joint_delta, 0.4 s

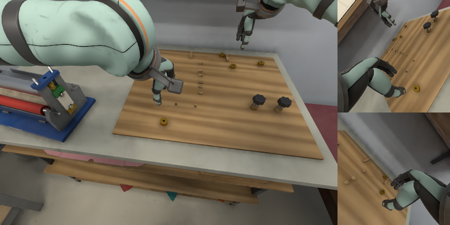R joints 109 60 -74 71 99 -86 71, 720 -233 156, -1 0 -100, 99 -12 -1, 40, tips 12 13 104, 18 66 105, 3 66 106. L joints 115 54 -72 119 100 -92 100, 500 13 140, 0 0 -100, -93 38 0, 40, tips 13 -13 105, 18 -66 106, 4 -66 105. Torso joints 125. Base. Head 0 34. Camera 233 0 401, 62 0 -78, 0 -100 0

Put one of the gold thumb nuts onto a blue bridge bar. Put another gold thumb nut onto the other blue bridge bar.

R423411512317422631362501t500500500i500500500m500500500 L406475455537353532543501t500500500i500500500m500499500 B500500500
